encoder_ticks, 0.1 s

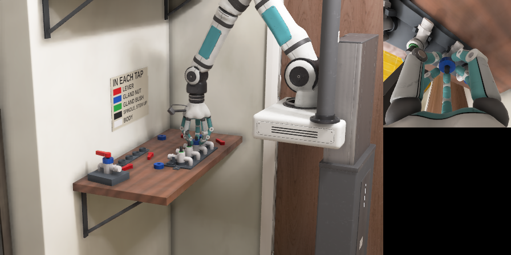R joints 4 28 124 -1 29 101, 487 -32 59, 0 -1 -100, -25 -97 1, 39, tips 0 -30 147, 28 -9 146, 17 20 147, -15 20 146, -26 -3 146. Torso joints 705. Base. Camera -486 1873 666, 45 -86 -25, -89 -46 0
2096,2361,3455,2041,2374,3197,39,0,-30,147,28,-9,146,17,20,147,-15,20,146,-26,-3,146,705,0,0,2048

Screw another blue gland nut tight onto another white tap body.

2096,2360,3456,2041,2373,2895,45,0,-31,147,30,-9,146,18,24,147,-18,24,147,-29,-8,147,705,0,0,2048
